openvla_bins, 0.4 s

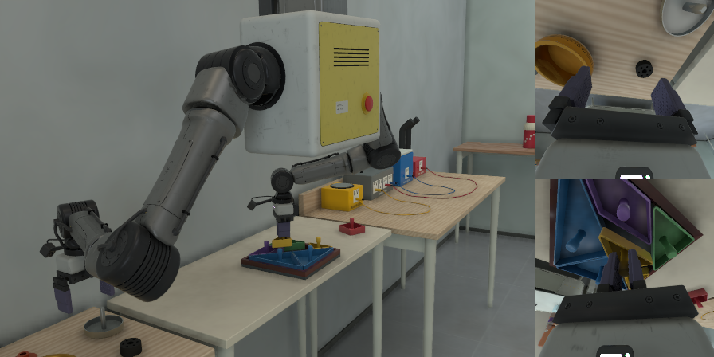R 51 176 1710, 3 98 19, -15 -19 97, 14. L -387 253 1124, 4 98 19, 59 -18 79, 94. Base. Camera 1357, -4 -98 -19

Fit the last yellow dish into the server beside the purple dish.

128 139 129 128 128 128 22 128 128 128 128 128 128 255 128 128 128
